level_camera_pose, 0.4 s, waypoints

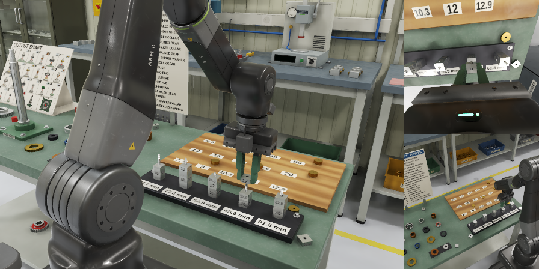R 114 384 719, 0 100 0, 87 0 -50, 23. Base. Camera 468, 1 37 93, 100 -2 0
R529596430500600500587500450023 B500500500

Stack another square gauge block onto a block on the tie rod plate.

R528601430500600500587500450000
